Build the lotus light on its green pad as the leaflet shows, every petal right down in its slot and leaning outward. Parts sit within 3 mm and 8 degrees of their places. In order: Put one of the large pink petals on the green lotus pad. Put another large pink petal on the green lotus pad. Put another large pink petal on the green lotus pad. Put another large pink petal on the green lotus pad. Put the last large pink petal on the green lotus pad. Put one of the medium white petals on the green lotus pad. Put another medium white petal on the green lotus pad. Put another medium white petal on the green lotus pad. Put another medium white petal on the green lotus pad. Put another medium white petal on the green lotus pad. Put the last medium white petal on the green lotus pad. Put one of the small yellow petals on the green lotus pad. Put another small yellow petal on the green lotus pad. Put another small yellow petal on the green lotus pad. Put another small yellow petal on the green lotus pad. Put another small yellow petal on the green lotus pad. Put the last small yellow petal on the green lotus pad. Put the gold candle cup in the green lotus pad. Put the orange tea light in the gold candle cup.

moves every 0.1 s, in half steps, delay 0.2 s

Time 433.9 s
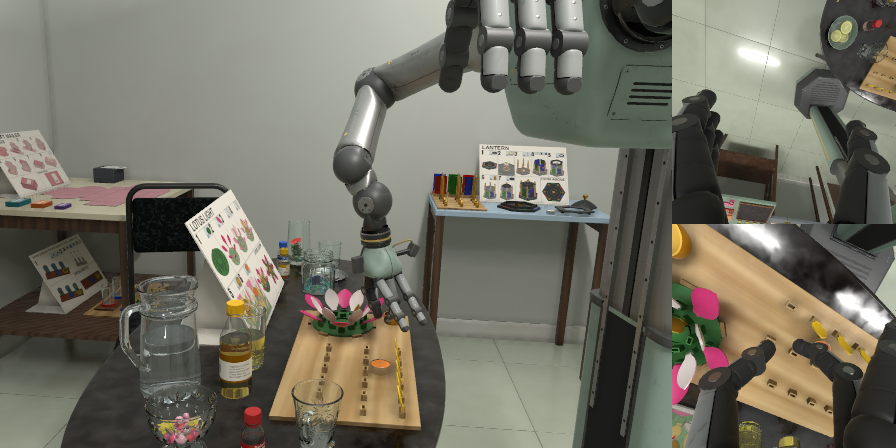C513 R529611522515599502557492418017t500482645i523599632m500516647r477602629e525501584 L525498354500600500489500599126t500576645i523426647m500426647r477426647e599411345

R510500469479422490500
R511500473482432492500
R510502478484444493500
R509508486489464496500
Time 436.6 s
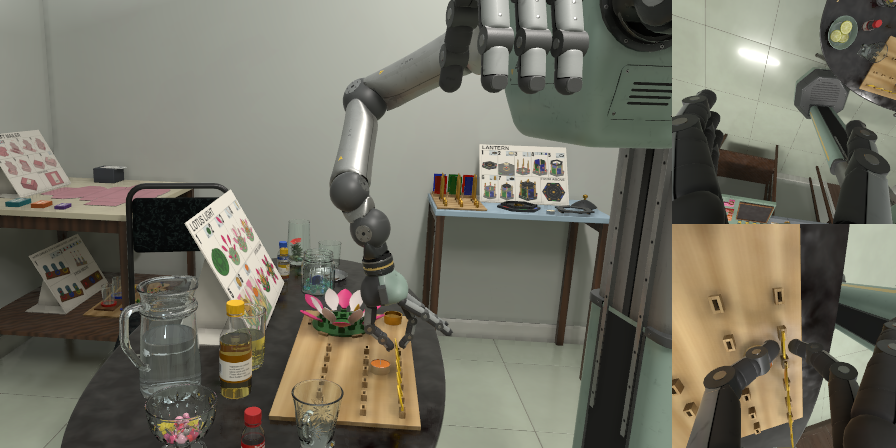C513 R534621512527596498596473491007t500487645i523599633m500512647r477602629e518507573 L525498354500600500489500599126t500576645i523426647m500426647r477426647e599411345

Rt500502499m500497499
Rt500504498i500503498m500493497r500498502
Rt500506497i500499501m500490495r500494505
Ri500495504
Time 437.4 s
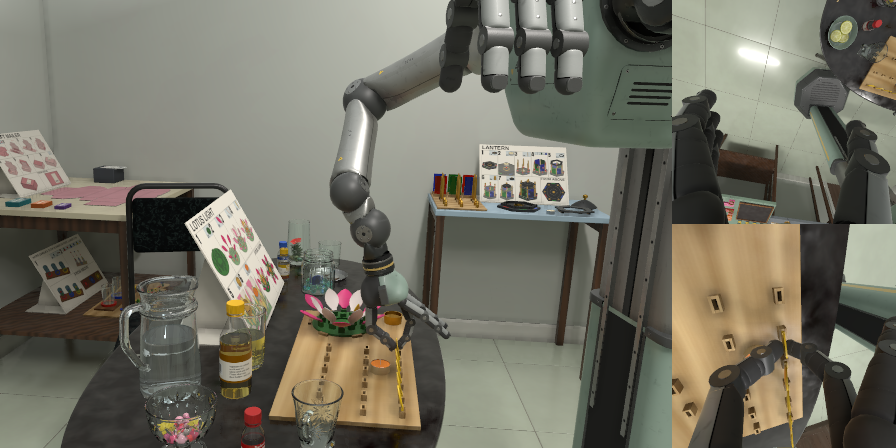C513 R534621512527596498596473491000t500491645i523596635m500506646r477597634e518507573 L525498354500600500489500599126t500576645i523426647m500426647r477426647e599411345

R502482502i500496502r500493504
R502476500i500496502r500493504e495486505
R501468504500504502500i500498501r500493504e496478511
R500456510502512502500i500496502r500493504
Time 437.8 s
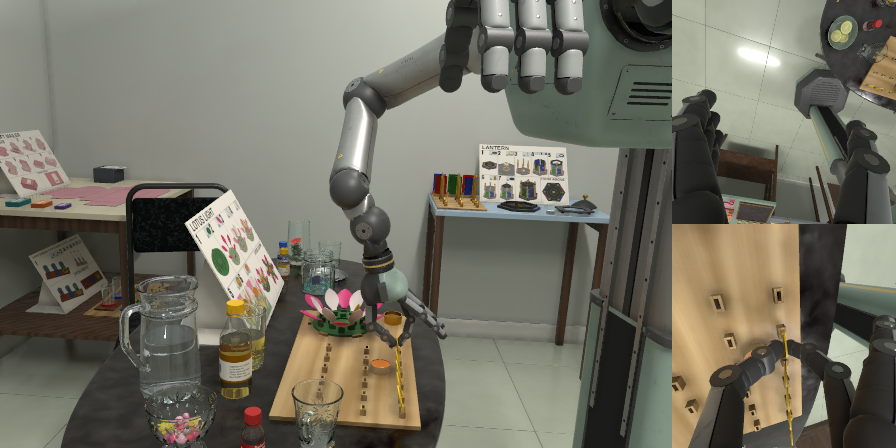C513 R534619512527596498596473491000t500492645i523590640m500507646r477590639e518506573 L525498354500600500489500599126t500576645i523426647m500426647r477426647e599411345

R496444521505530503500i500495503r500494503
R491436535510548508500
R490440547512564510500
R487454554511576512500i500498501r500497501
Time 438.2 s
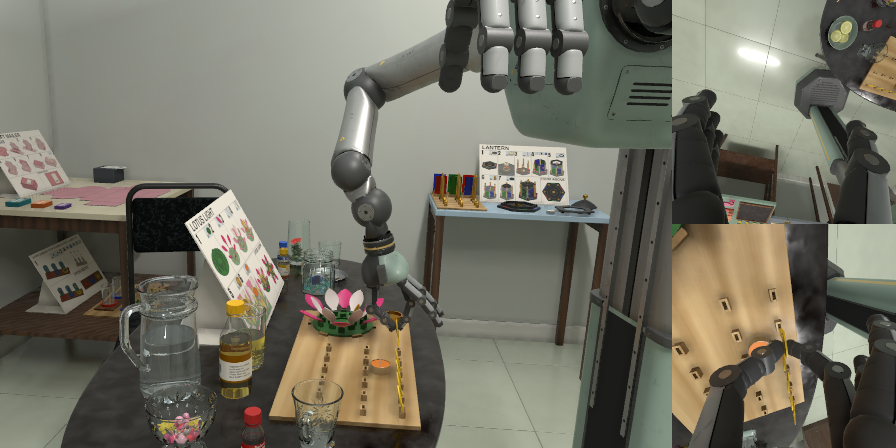C513 R534610514525597497595475480000t500492645i523585642m500507646r477582644e519500578 L525498354500600500489500599126t500576645i523426647m500426647r477426647e599411345

R486472560511584512500
R484490561508586510500
R484498561506586511500e561474546
R484500559504584509500e558472541
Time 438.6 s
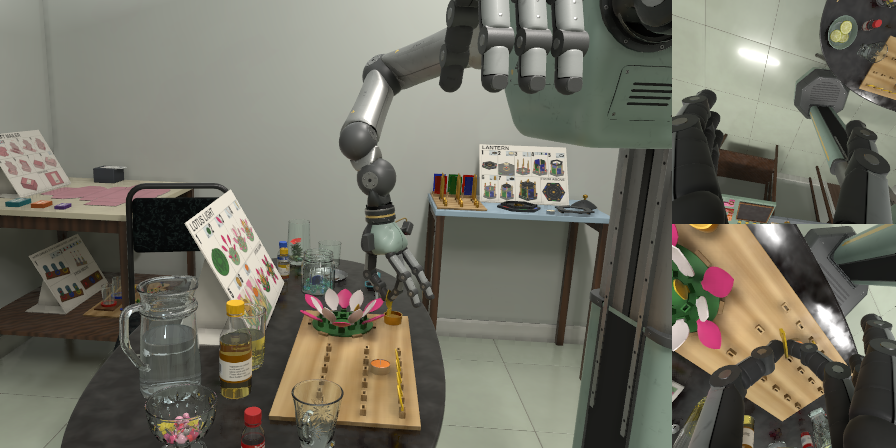C513 R530600525514599495571486431000t500492645i523581644m500507646r477578645e531492592 L525498354500600500489500599126t500576645i523426647m500426647r477426647e599411345

R484498559502586510500
R486498560500586510500
R486498560496586511500
R486500560494586509500
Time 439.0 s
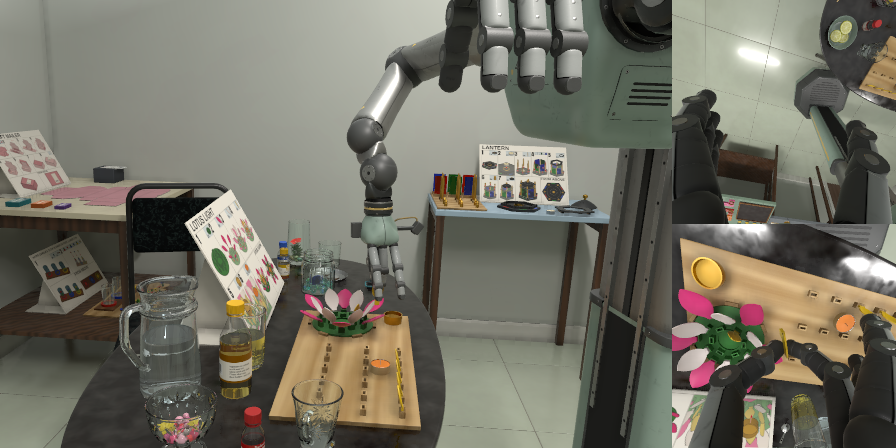C513 R526600538503600493514493401000t500492645i523581644m500507646r477577645e545487602 L525498354500600500489500599126t500576645i523426647m500426647r477426647e599411345

R486506560492586510500
R484518559488586511500
R485534556486580509500
R486550552487570507500
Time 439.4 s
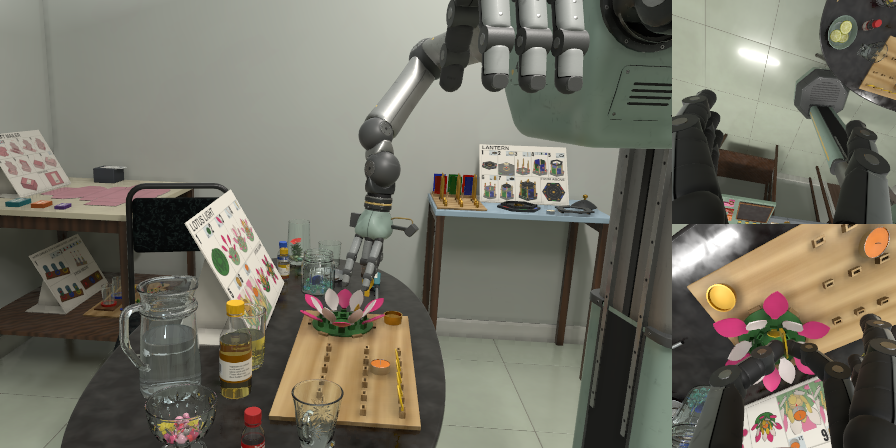C513 R522601551491599492451488414000t500492645i523581644m500507646r477577645e559481608 L525498355500600500489500599126t500576645i523426647m500426647r477426647e599411345

R490554541489556504500
R495546524491538504500
R499532513495520503500
R501518504
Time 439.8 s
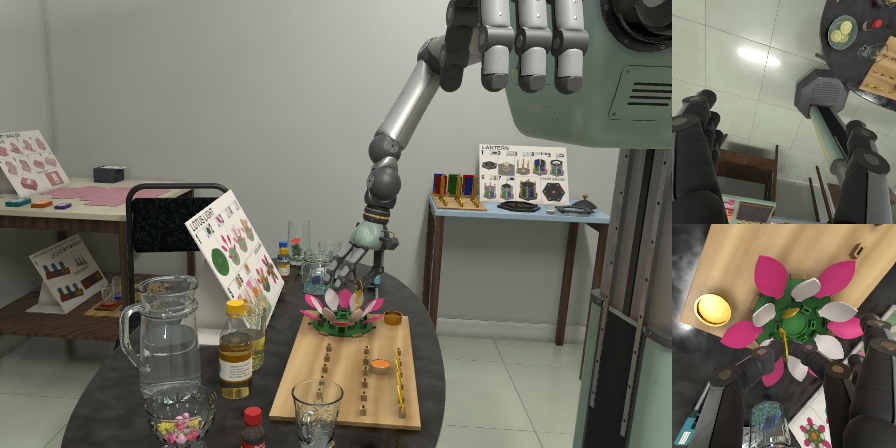C513 R519610562481598490415479452000t500492645i523581644m500507646r477577645e563481609 L525498355500600500489500599126t500576645i523426647m500426647r477426647e599411345

R502508500500502502500
hold
hold
hold
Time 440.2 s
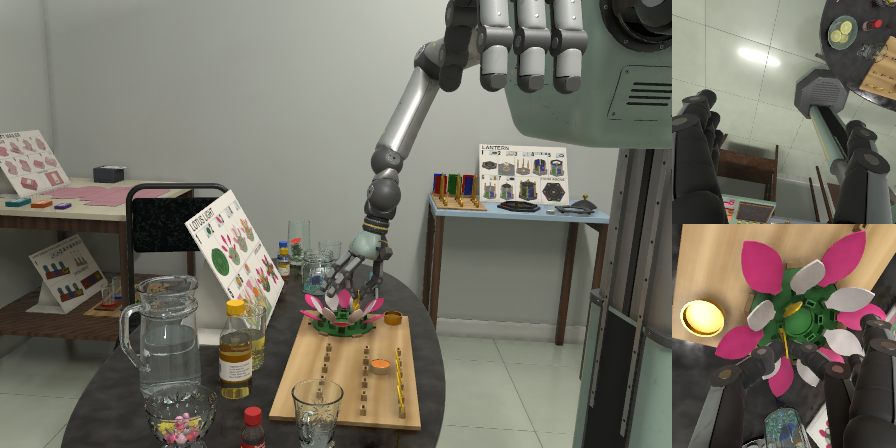C513 R518616564479597490411477461000t500492645i523581644m500507646r477577645e561484608 L525498355500600500489500599126t500576645i523426647m500426647r477426647e599411345

R504502499497498505500
R504504499496498509500
R504504501
R504502499
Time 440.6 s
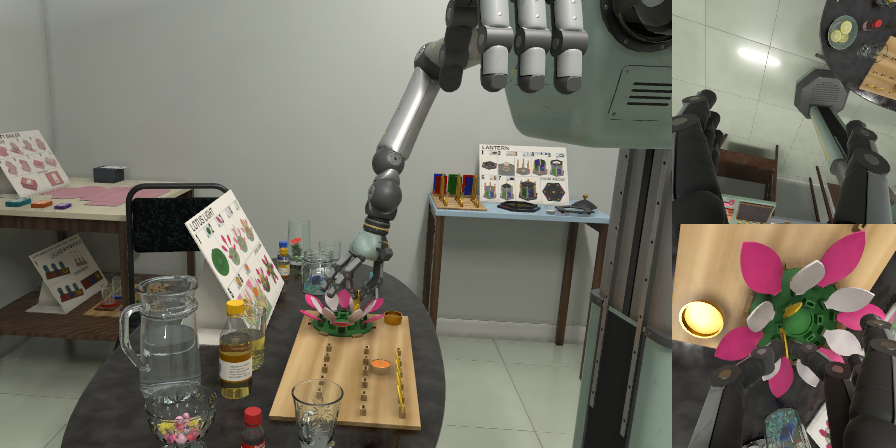C513 R518616564477597489412475461000t500492645i523581644m500507646r477577645e561484608 L525498355500600500489500599126t500576645i523426647m500426647r477426647e599411345

R502504500
R502506500
R502506498
R502504500
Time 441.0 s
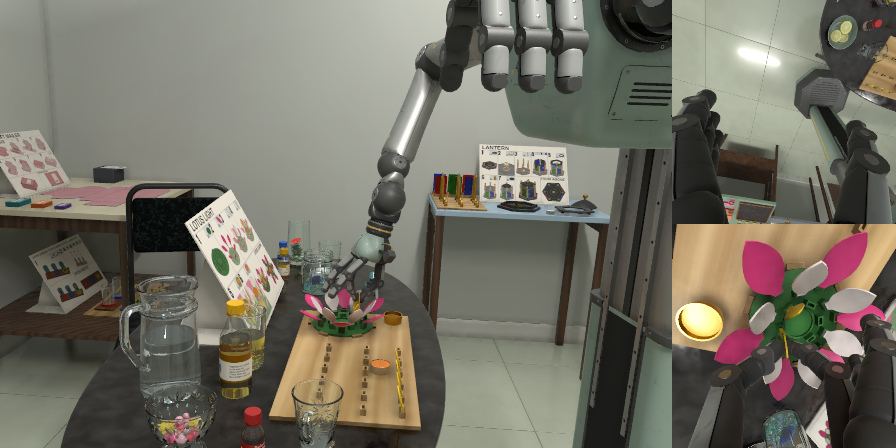C513 R518617564475596488412472461000t500492645i523581644m500507646r477577645e562484608 L525498355500600500489500599126t500576645i523426647m500426647r477426647e599411345

hold
R502500500
hold
hold
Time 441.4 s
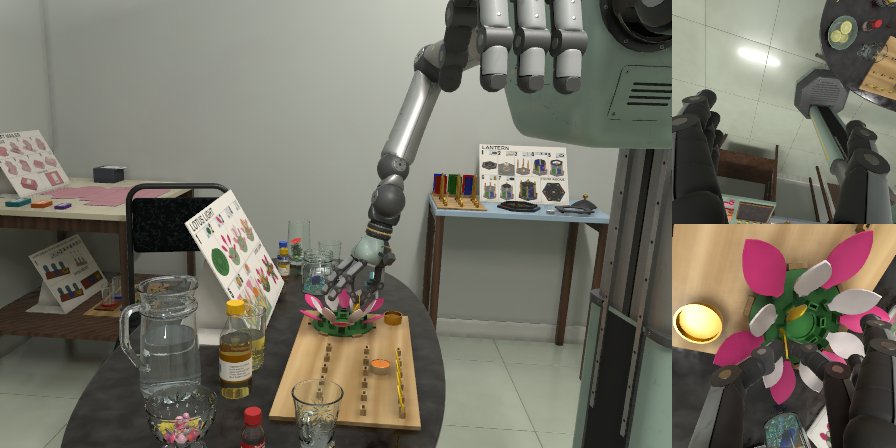C513 R519618564475596488412472461000t500492645i523581644m500507646r477577645e561485608 L525498355500600500489500599126t500576645i523426647m500426647r477426647e599411345

R502502500
R502506500
R502508500
R502508500
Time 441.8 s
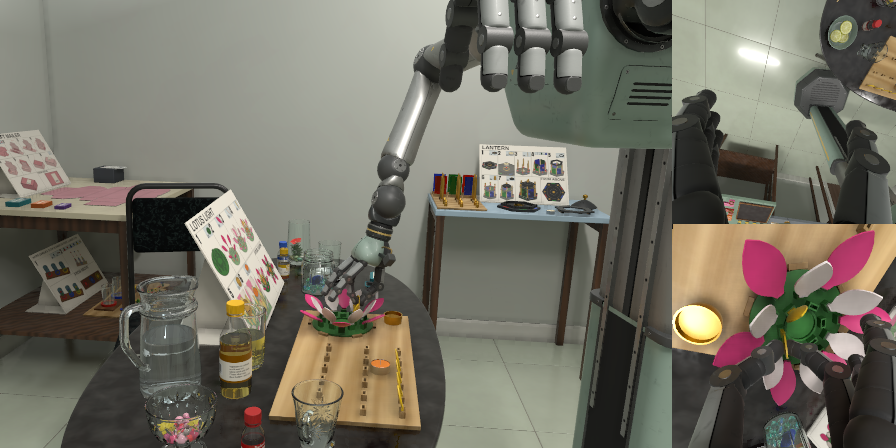C513 R519619564475596488412472461000t500492645i523581644m500507646r477577645e561485608 L525498355500600500489500599126t500576645i523426647m500426647r477426647e599411345

hold
R502500500
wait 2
Rt500503499m500495498
Rt500501500m500499500
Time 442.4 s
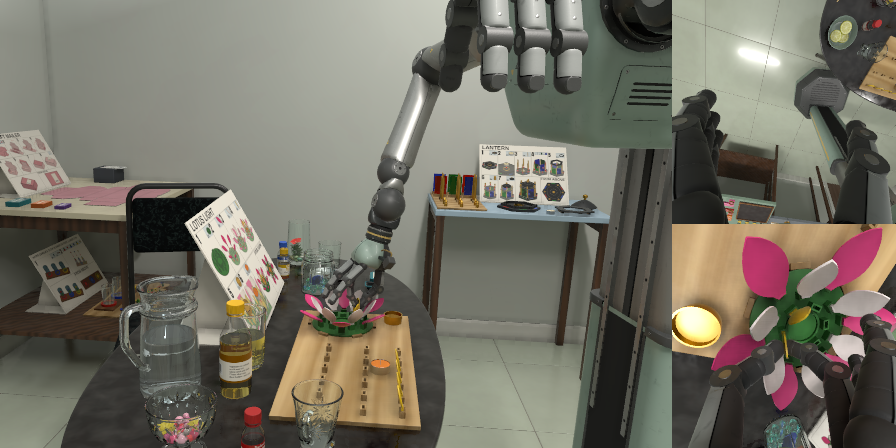C513 R519620564475596488412472461000t500492645i523581644m500507647r477577645e560486607 L525498355500600500489500599126t500576645i523426647m500426647r477426647e599411345

Rt500499500m500501500
hold
Rt500499500m500501500
Rt500498500
Rt500494500i500501499m500505500r500502499
Rt500491500i500511493m500509500r500512494
Rt500493500i500514492m500507500r500514492
Ri500515490r500514492
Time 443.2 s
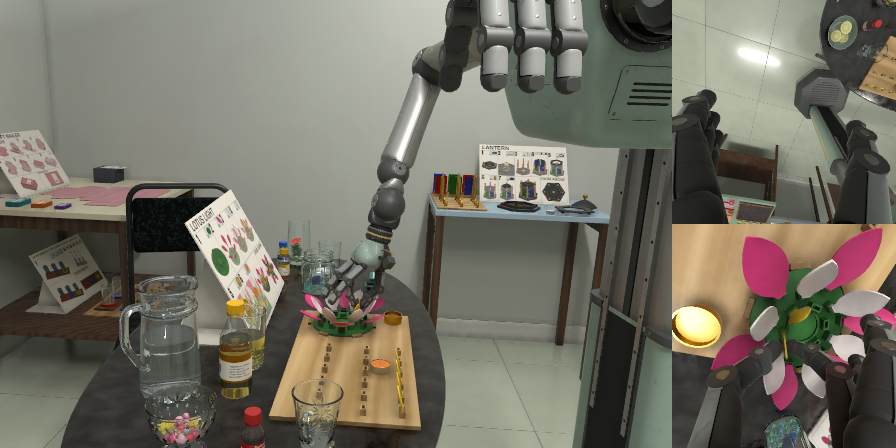C513 R519620564475596488412472461005t500488645i523581644m500510647r477578645e560486607 L525498355500600500489500599126t500576645i523426647m500426647r477426647e599411345

Ri500513491r500513491
Ri500509493r500510493
Ri500506495r500509493
Rr500506495
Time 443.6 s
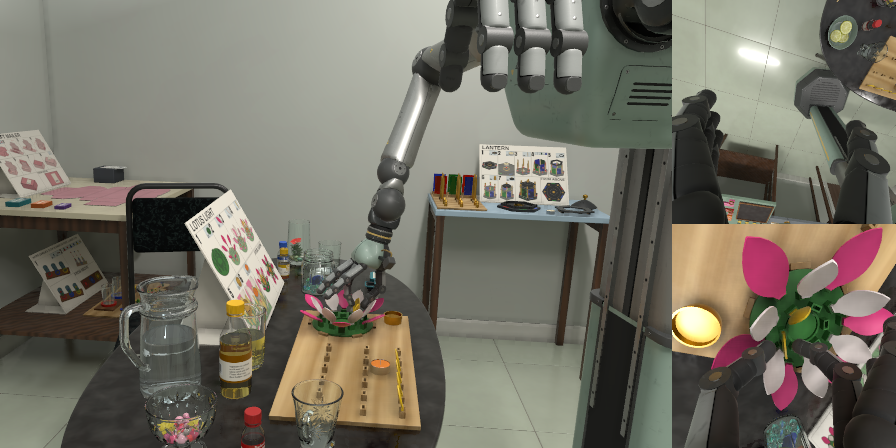C513 R519620564475596488412472461016t500482645i523598633m500516647r477595635e560486607 L525498355500600500489500599126t500576645i523426647m500426647r477426647e599411345

R502494500i500501499
R504486501i500502498
R506476499500496500500
R507468494502490500500
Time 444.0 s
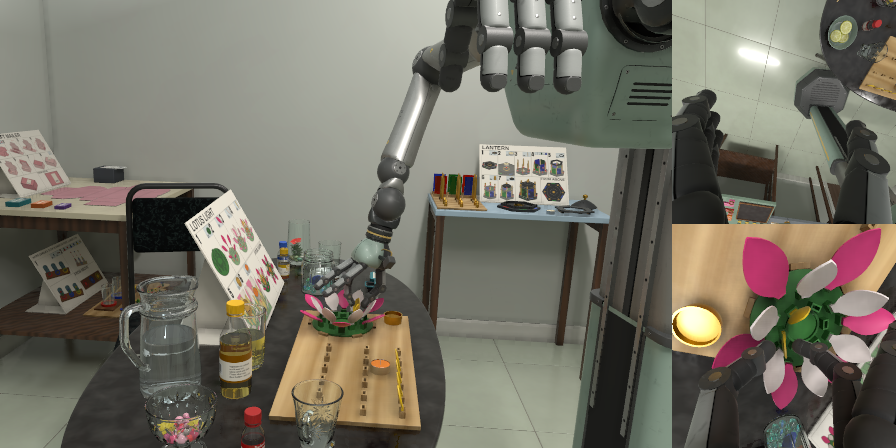C513 R519620564475596488412472461016t500482645i523601631m500516647r477602630e560486608 L525498355500600500489500599126t500576645i523426647m500426647r477426647e599411345

R507464484506480499500
R510468469509464496500
R510478453513446495500
R509490439515432495500e458518486
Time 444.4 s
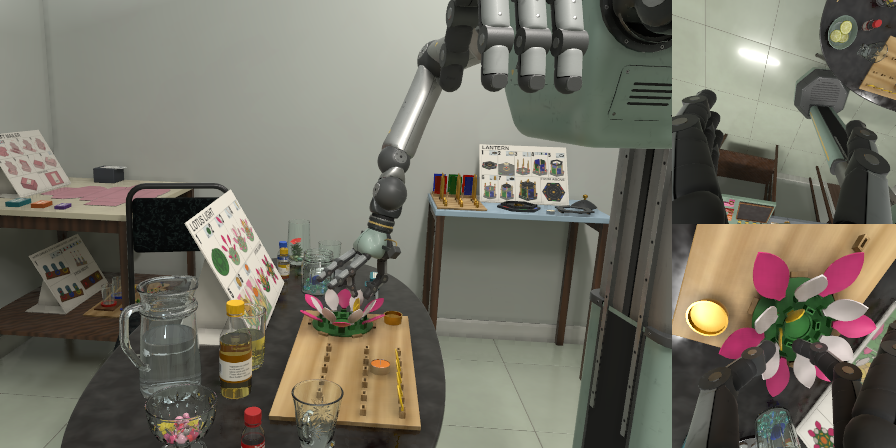C513 R520613562477597488417474450016t500482645i523601631m500516647r477602629e563482609 L525498355500600500489500599126t500576645i523426647m500426647r477426647e599411345

R510498432517424492500
R510498432515422493500
R514498432512422491500
R512498432509420492500
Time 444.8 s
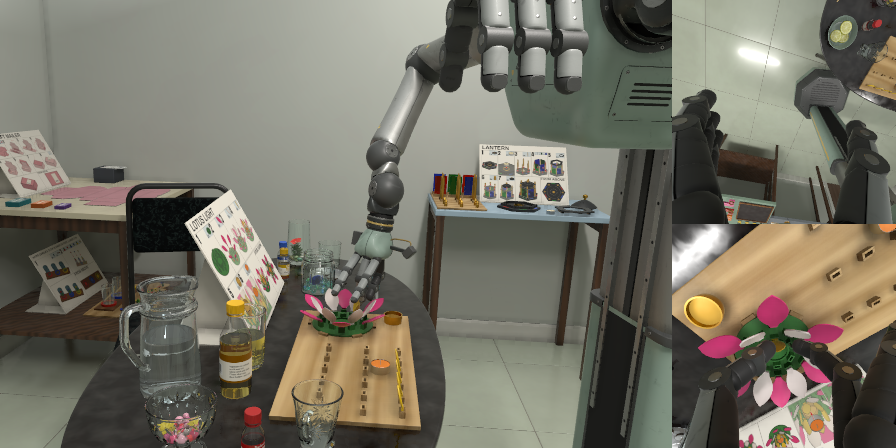C513 R522611548488599490454485413016t500482645i523601631m500516647r477602629e556485606 L525498354500600500489500599126t500576645i523426647m500426647r477426647e599411345

R512500432506420491500
R512500432506420491500e420526450
R512498430502420489500
R512500430499420488500
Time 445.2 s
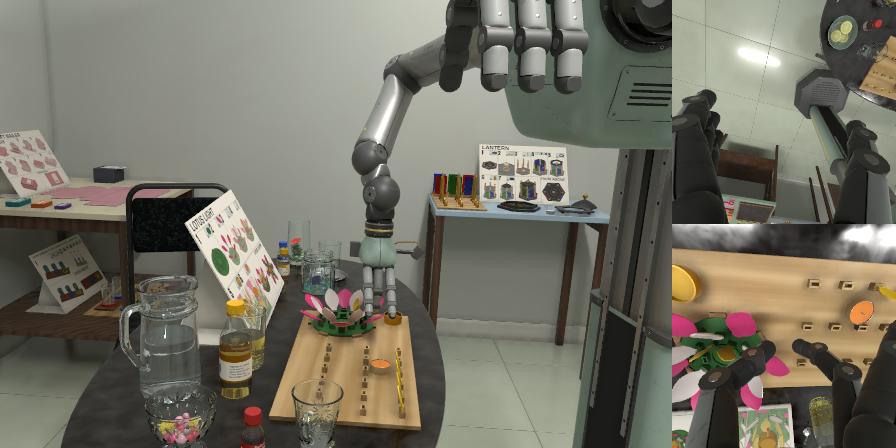C513 R525611534500600492512492401016t500482645i523601631m500516647r477602629e542492599 L525498354500600500489500599126t500576645i523426647m500426647r477426647e599411345

R512500430498420488500
R512498430496420489500
R513498434494422489500e435512426
R512500432489422488500e438508421
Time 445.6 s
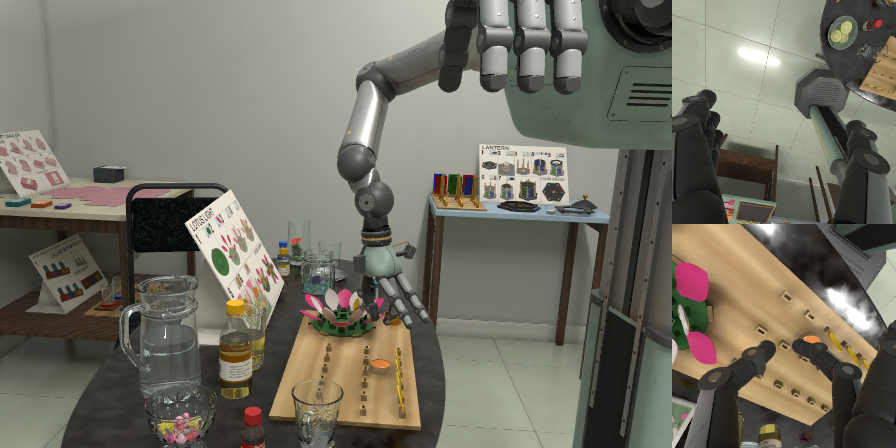C513 R528611518512599494566488426016t500482645i523601631m500516647r477602629e526497586 L525498354500600500489500599126t500576645i523426647m500426647r477426647e599411345

R512502440489430488500
R510502449490442490500
R511506463492458493500
R510510478495474495500
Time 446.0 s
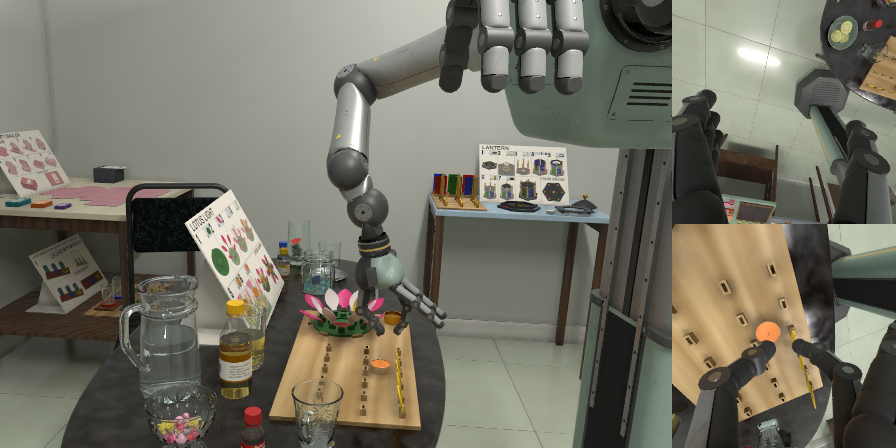C513 R530611504523597497594477473016t500482645i523601631m500516647r477602629e513500570 L525498354500600500489500599126t500576645i523426647m500426647r477426647e599411345

R506510491495488497500
R504510499
R505506503500500500500
hold
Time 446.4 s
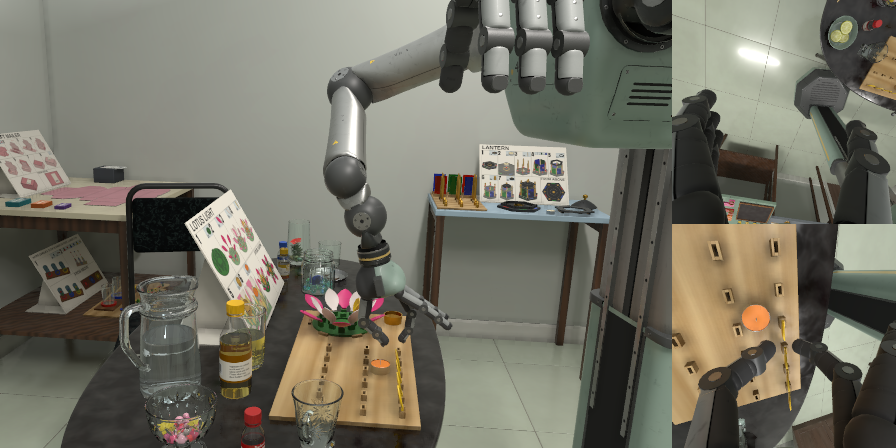C513 R531613500527596497596473491016t500482645i523601631m500516647r477602629e510502563 L525498354500600500489500599126t500576645i523426647m500426647r477426647e599411345

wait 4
R500500502
hold
R502500502
hold
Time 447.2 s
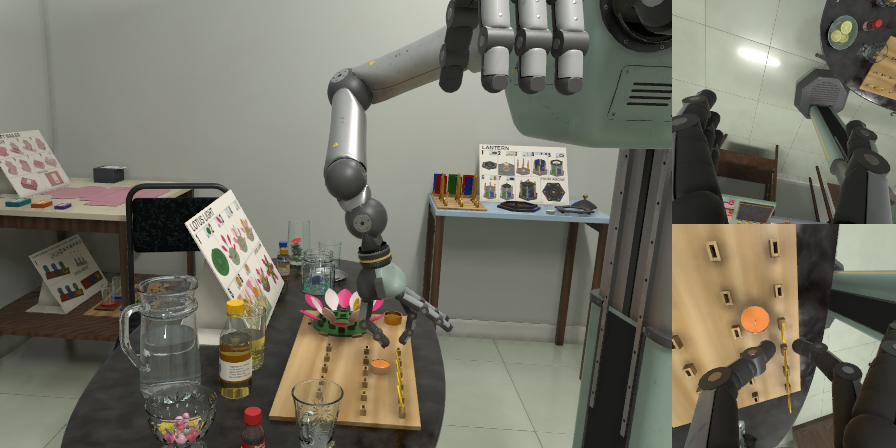C513 R532614500527596498596473491016t500482645i523601631m500516647r477602629e510502563 L525498354500600500489500599126t500576645i523426647m500426647r477426647e599411345

hold
R506512501
R511526502
R509530502
R506524501
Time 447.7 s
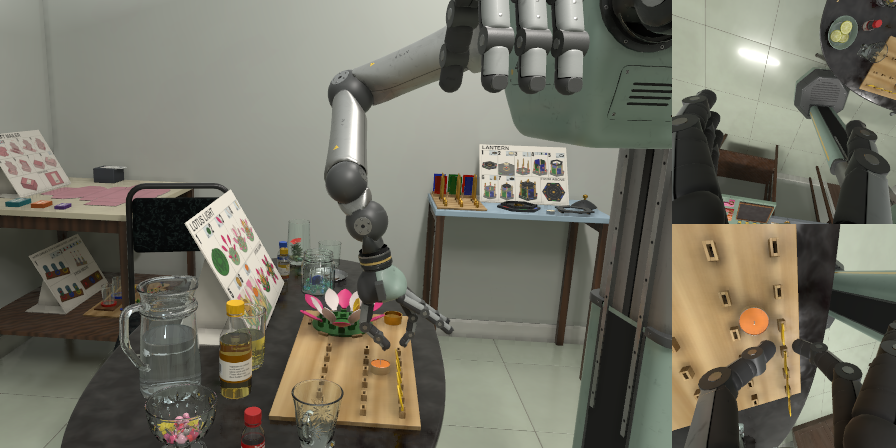C513 R532616500527596498596473491016t500482645i523601631m500516647r477602629e510503563 L525498354500600500489500599126t500576645i523426647m500426647r477426647e599411345

R504516501
R504510501
R504504499
R502500500
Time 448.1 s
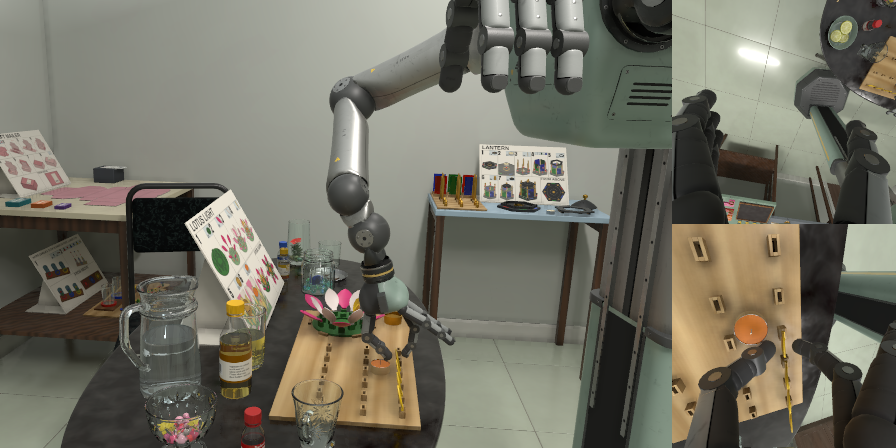C513 R533621500527596498596473491016t500482645i523601631m500516647r477602629e511507561 L525498354500600500489500599126t500576645i523426647m500426647r477426647e599411345

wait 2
Rt500504500i500502498m500496500
Rt500505500m500494500
Rt500505500
Rt500505500m500494500
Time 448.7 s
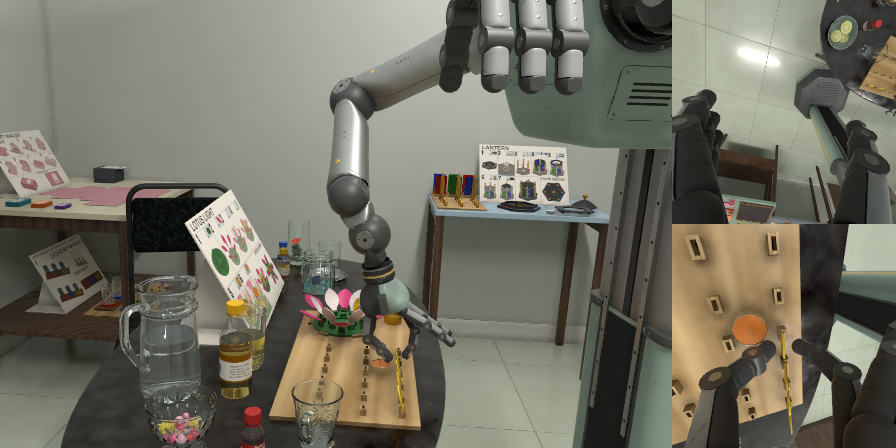C513 R534621500527596498596473491014t500483645i523601631m500515647r477602629e511507561 L525498354500600500489500599126t500576645i523426647m500426647r477426647e599411345

Rt500505500m500494500
Rt500505500m500494500
Rt500505500
Rt500501500m500498499
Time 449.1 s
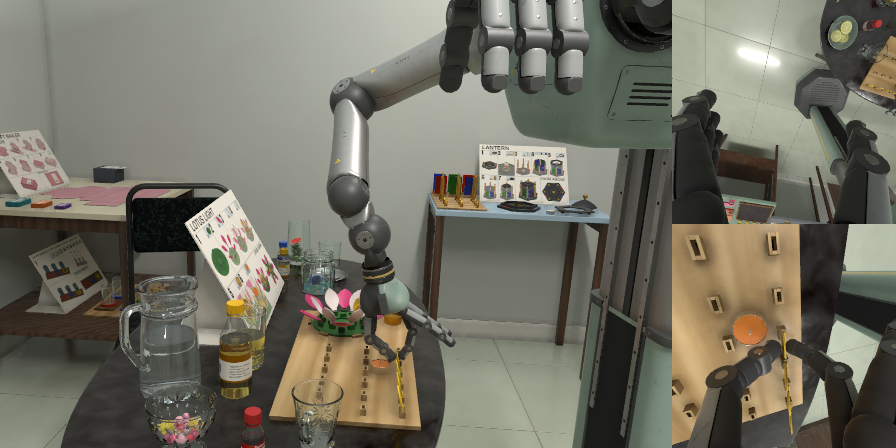C513 R534621500527596497596473491002t500489645i523600631m500508647r477602629e511507561 L525498354500600500489500599126t500576645i523426647m500426647r477426647e599411345

Rt500503498i500501499m500493496r500499502
Rt500506497i500498502m500488494r500495504
Ri500494505m500489495r500494505
Ri500493505r500492507
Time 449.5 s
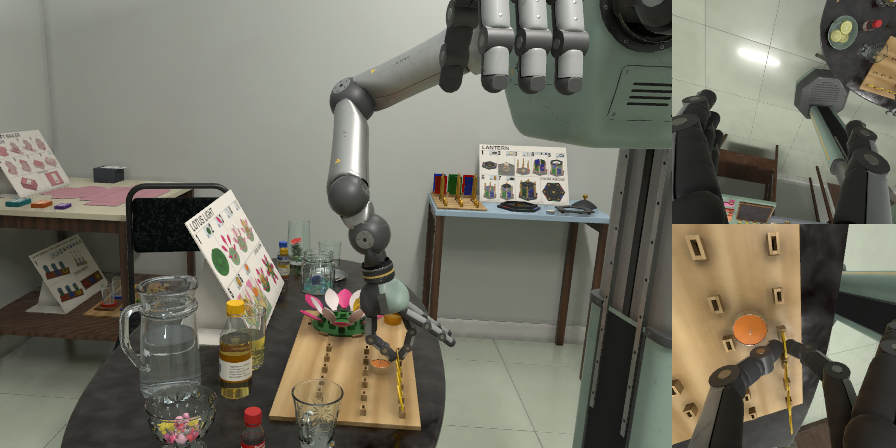C513 R533621500527596497596473491000t500490645i523600632m500506647r477603629e511507561 L525498354500600500489500599126t500576645i523426647m500426647r477426647e599411345

Ri500493505r500494505
Ri500495504r500496503
Ri500493504
R502496502
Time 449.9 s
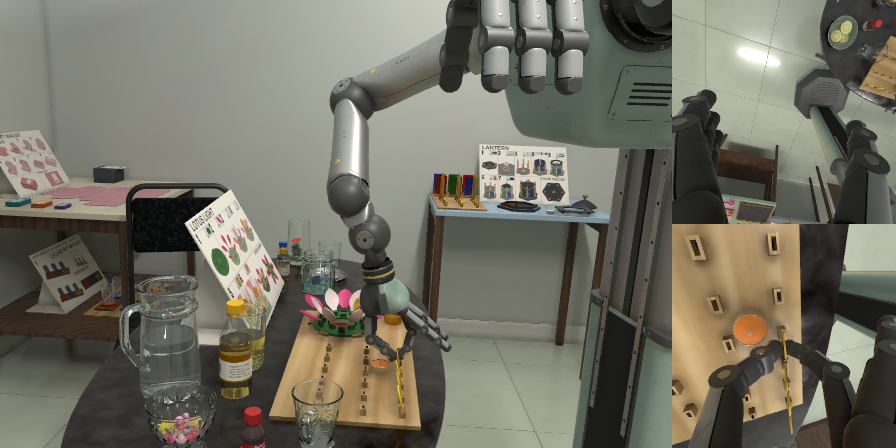C513 R534621500527596497596473491000t500491645i523592638m500506646r477592638e511507561 L525498354500600500489500599126t500576645i523426647m500426647r477426647e599411345

R502490502
R500484502i500495503r500498501
R502478502i500494503
R500468508500504502500
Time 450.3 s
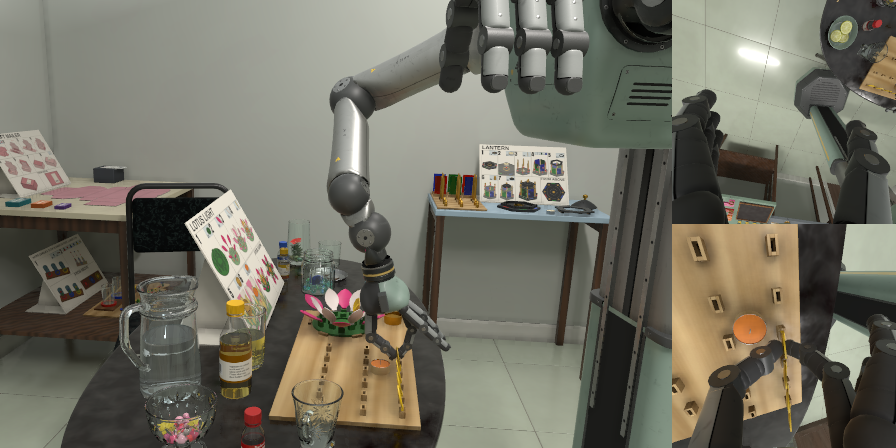C513 R534620500527596498596473491000t500491645i523586641m500506646r477590639e511507562 L525498354500600500489500599126t500576645i523426647m500426647r477426647e599411345

R494456522500512502500r500498501
R487446544503528503500i500497501r500496502e517456560
R481438574505546505500e539444588
R472440600506562507500i500498501r500496502e569438614
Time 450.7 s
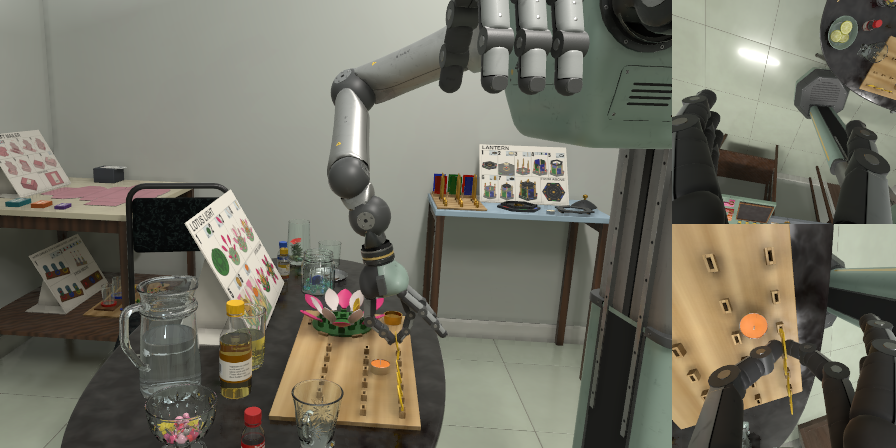C513 R532612503525597496595474484000t500491645i523580644m500506646r477587641e512502566 L525498354500600500489500599126t500576645i523426647m500426647r477426647e599411345

R464452620504576507500r500496502e600440624
R462470629502582508500e618450612
R460486631501584506500m500491496r500496502e622458593
R458504631498586502500e611466569
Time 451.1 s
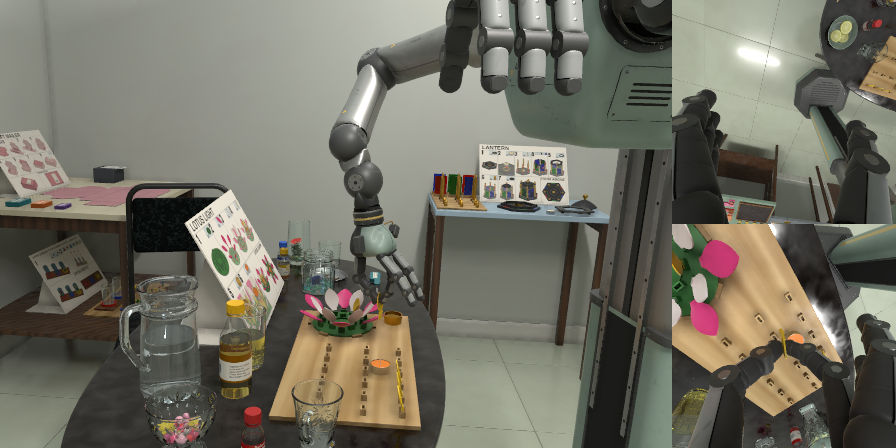C513 R525601525517598489577480439000t500491645i523578645m500506646r477583643e526490589 L525498354500600500489500599126t500576645i523426647m500426647r477426647e599411345

R459522627496584501500e587474545
R462538619496578501500
R467554607494568499500
R476554581494550499500
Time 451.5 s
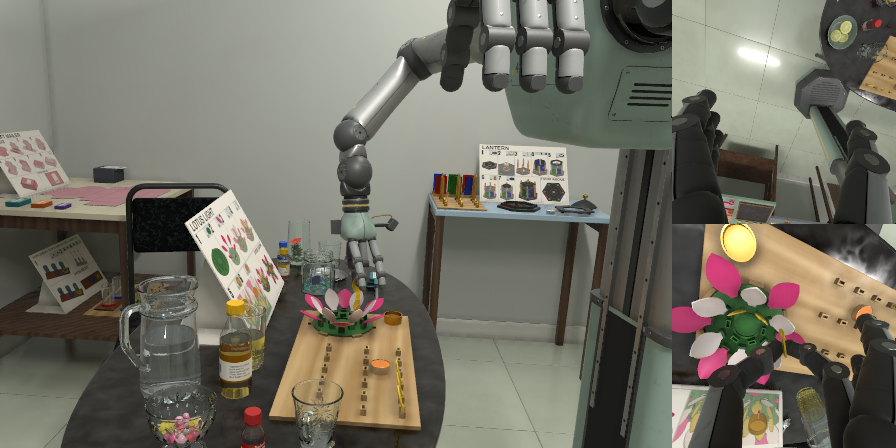C513 R515603553505598481525480405000t500491645i523578645m500506646r477580645e550482605 L525498355500600500489500599126t500576645i523426647m500426647r477426647e599411345

R486542552496534501500
R493528526498518500500
R500516510
R502506500
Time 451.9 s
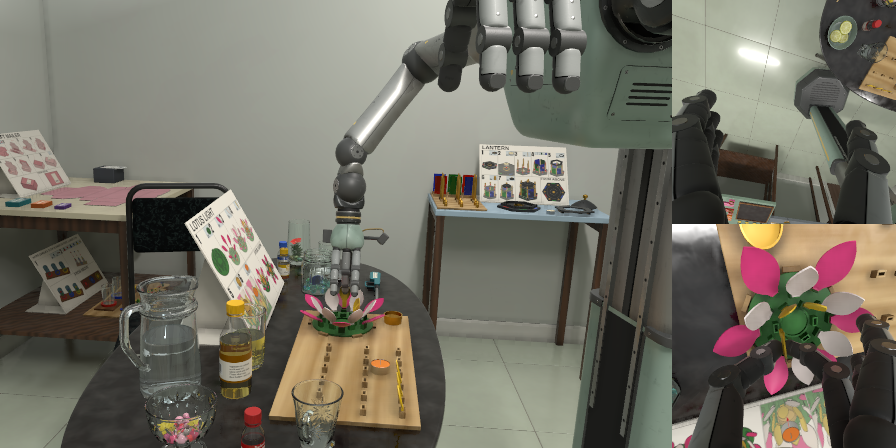C513 R510614569499597476491476403000t500491645i523578645m500506646r477580645e554484606 L525498355500600500489500599126t500576645i523426647m500426647r477426647e599411345

R502500498502500502500
hold
hold
hold
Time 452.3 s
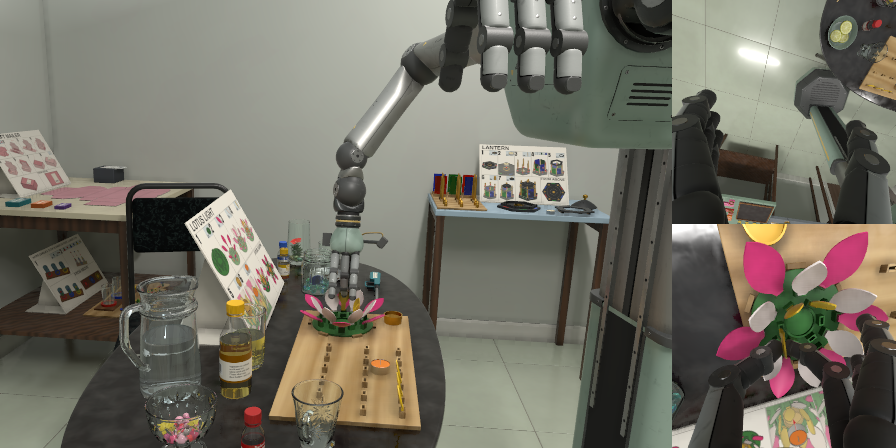C513 R510616569498597476490476403000t500491645i523578645m500506646r477580645e553485606 L525498355500600500489500599126t500576645i523426647m500426647r477426647e599411345

hold
hold
R503498497
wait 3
R502502500496500501500
R502506500494500501500t500507497r500499500
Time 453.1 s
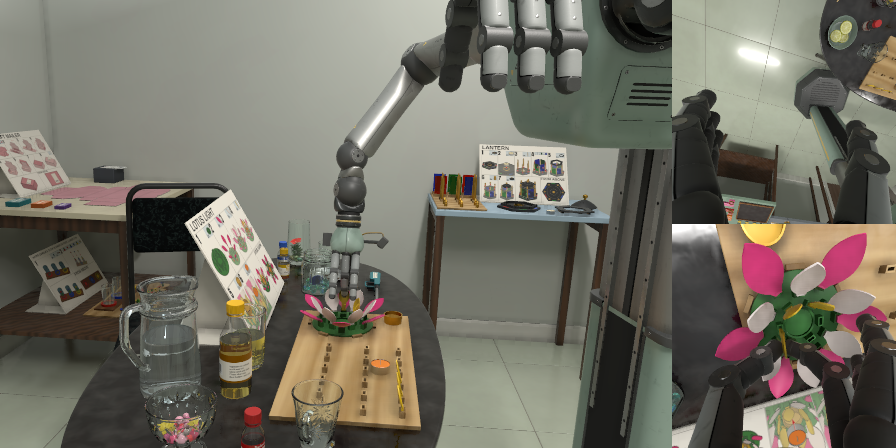C513 R510616569498597477490476403000t500491645i523578645m500506646r477580645e553485606 L525498355500600500489500599126t500576645i523426647m500426647r477426647e599411345

R502506500
R502506500498500500500
R502506500
R502504500
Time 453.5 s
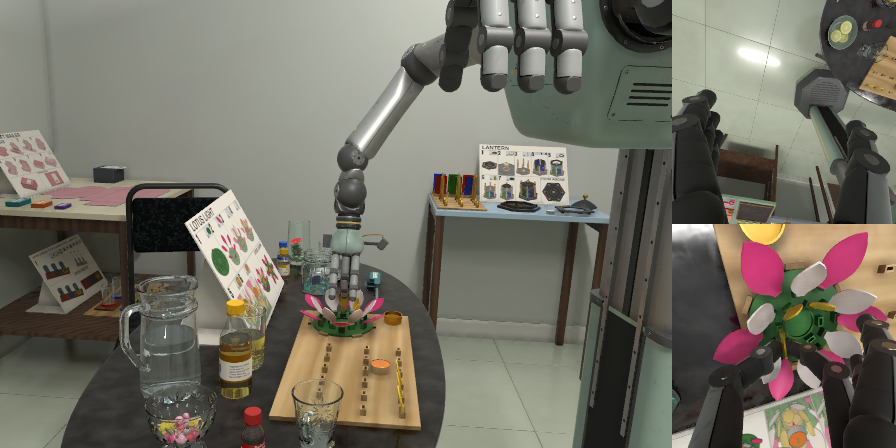C513 R510617569498597474490474404000t500491645i523578645m500506646r477579645e553485605 L525498355500600500489500599126t500576645i523426647m500426647r477426647e599411345

hold
R502500500
hold
hold
R502502500
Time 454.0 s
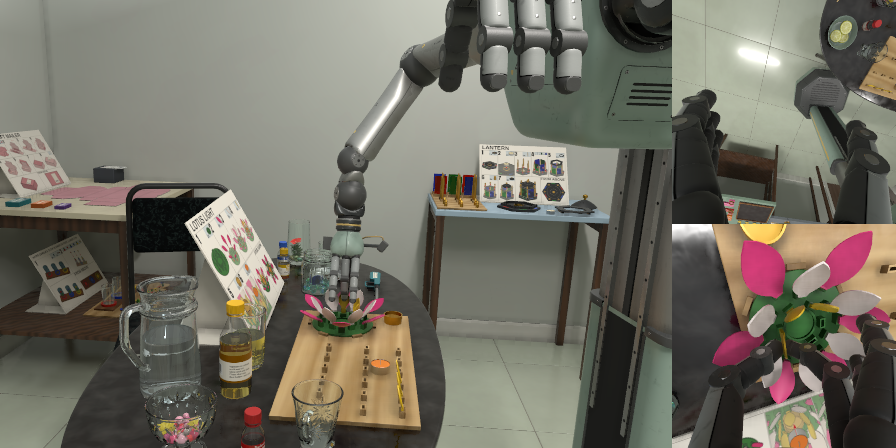C513 R510618569498596473490473404000t500491645i523578645m500506646r477579645e552486605 L525498355500600500489500599126t500576645i523426647m500426647r477426647e599411345

R502506500
R502508500
R502508500
hold
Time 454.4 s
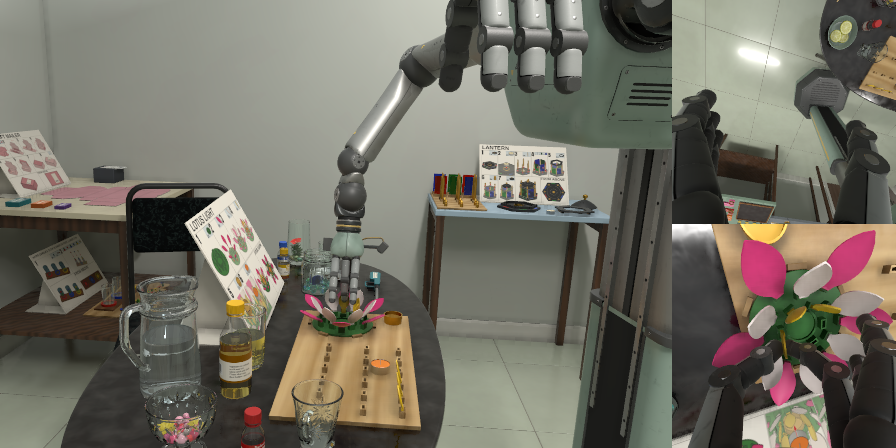C513 R511619569498596473490473404000t500491645i523578645m500506646r477579645e552486605 L525498355500600500489500599126t500576645i523426647m500426647r477426647e599411345

hold
R502500500
hold
hold
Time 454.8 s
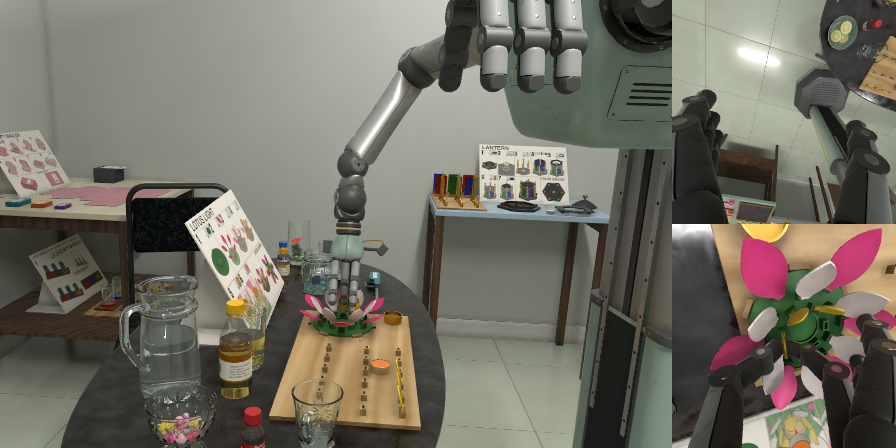C513 R511620569498596473490473404000t500491645i523578645m500506646r477579645e551487605 L525498355500600500489500599126t500576645i523426647m500426647r477426647e599411345

hold
Rt500503499m500496499
Rt500501500m500499500
Rt500499500m500501500
Rt500499500
Rt500498500m500501500
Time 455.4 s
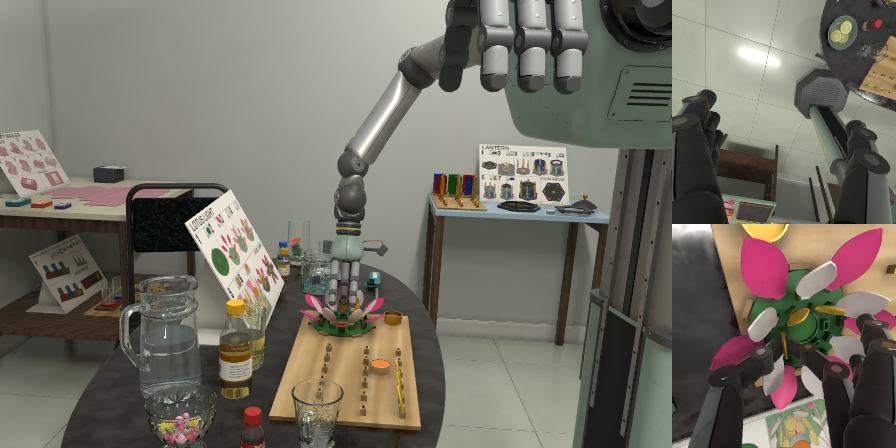C513 R511620569498596473490473404000t500491645i523578645m500506647r477579645e551487605 L525498355500600500489500599126t500576645i523426647m500426647r477426647e599411345

hold
Rt500494500i500502499m500505500r500502499
Rt500492500i500513493m500509500r500512493
Ri500519489r500516491
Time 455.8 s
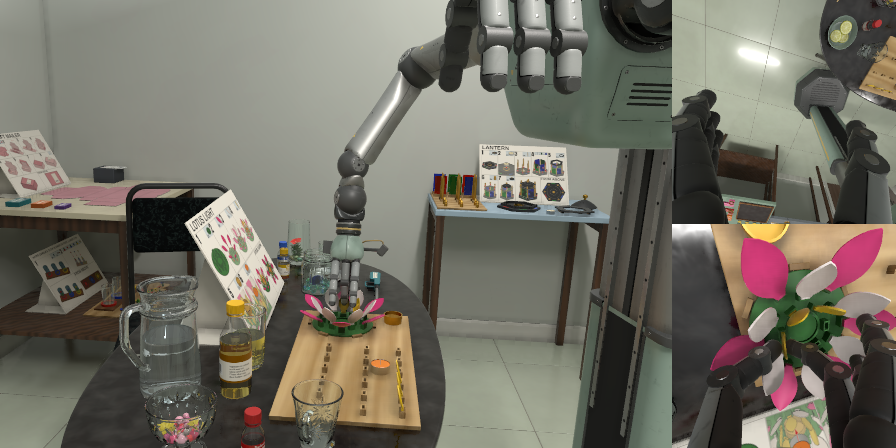C513 R511620569498596473490473404001t500489645i523578645m500508647r477579645e551487604 L525498355500600500489500599126t500576645i523426647m500426647r477426647e599411345

Rt500496500i500519488r500516490
Ri500512491r500514490
Ri500508494r500509493
Ri500505496r500506495
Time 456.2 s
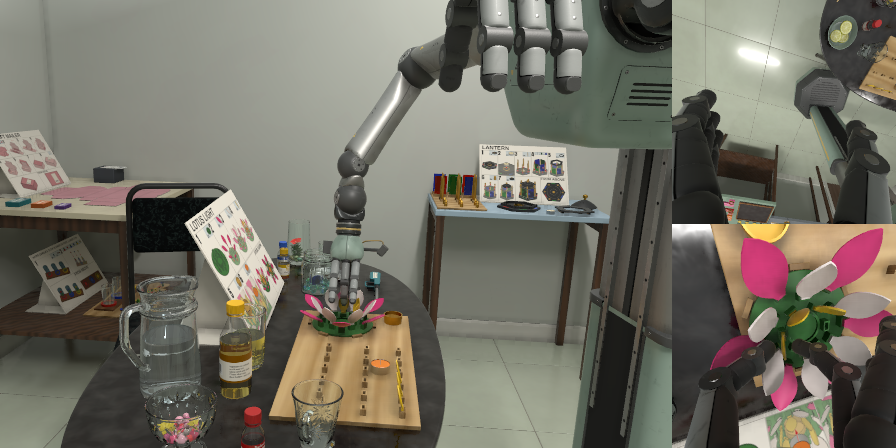C513 R511620569498596473490473404016t500482645i523596635m500516647r477594636e551487604 L525498355500600500489500599126t500576645i523426647m500426647r477426647e599411345

Rr500503497
R500492500
R500484502
R502472502500498500500r500501499
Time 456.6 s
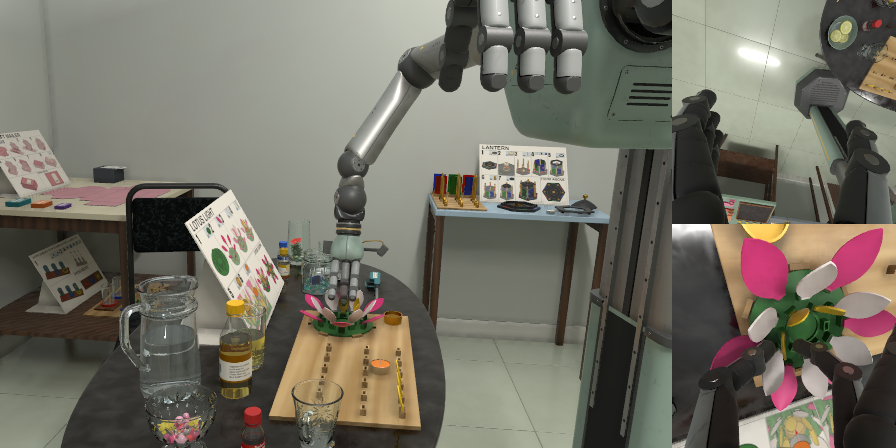C513 R511620569498596473490473404017t500482645i523602630m500517647r477601630e551487604 L525498355500600500489500599126t500576645i523426647m500426647r477426647e599411345

R504458501r500501500
R507452484502490500500i500500499
R514454458504476501500
R517464425505458503500i500501499
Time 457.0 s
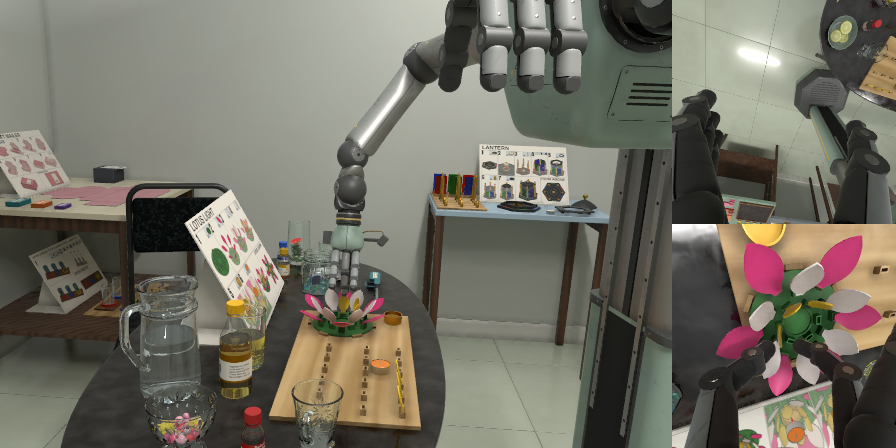C513 R511613569498596474492474404017t500482645i523602630m500517647r477603628e554484606 L525498355500600500489500599126t500576645i523426647m500426647r477426647e599411345

R525482395507442503500i500504496
R528492371509432502500i500504496e421520466
R530496361508426500500
R532498360506424499500i500502498
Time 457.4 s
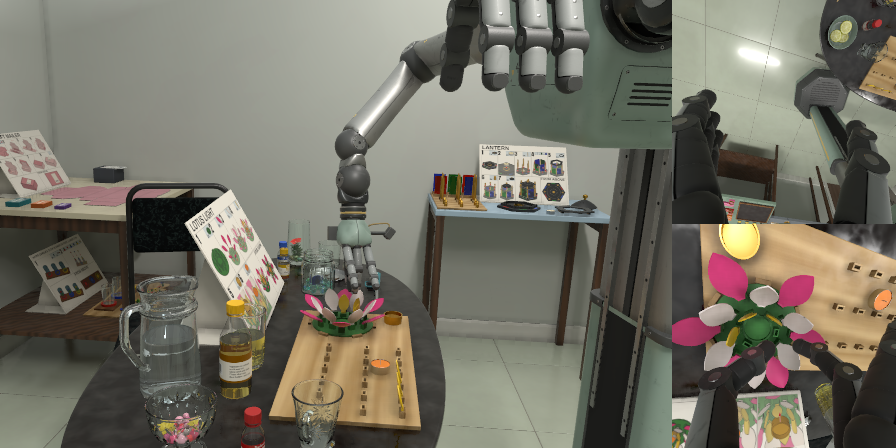C513 R515607551505598478527478406017t500482645i523600631m500517647r477603629e552484605 L525498355500600500489500599126t500576645i523426647m500426647r477426647e599411345

R536500360502422498500
R534500362499424496500e385538391
R534500360499424494500e384534367
R531504367498428492500
